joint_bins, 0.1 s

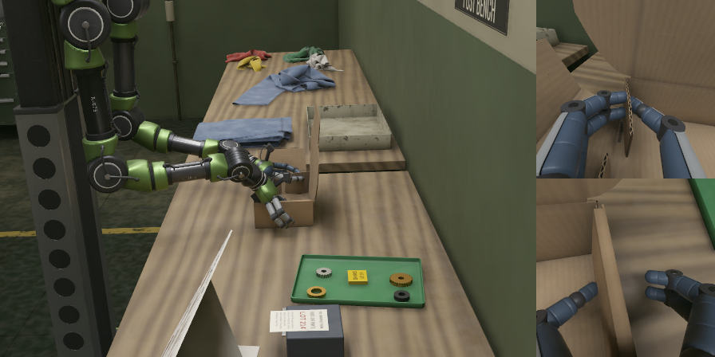R joints -16 -5 97 22 -51 89, 552 -107 20, 59 -22 -78, -13 -97 18, 56, tips 0 -42 132, 12 31 131, -12 31 131. L joints -6 -13 91 83 -28 11, 575 150 61, 95 12 -30, 12 -99 -2, 0, tips 0 9 145, 12 -6 138, -12 -5 137. Torso joints 651. Base. Camera 571 -1882 819, -4 94 -35, 100 3 -5

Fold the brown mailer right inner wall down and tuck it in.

127 129 127 122 129 133 90 128 129 127 128 128 128 128 128 128 128 128 128 128 128 128 0 128 128 128 128 128 128 128 128 128 128 128 128 128
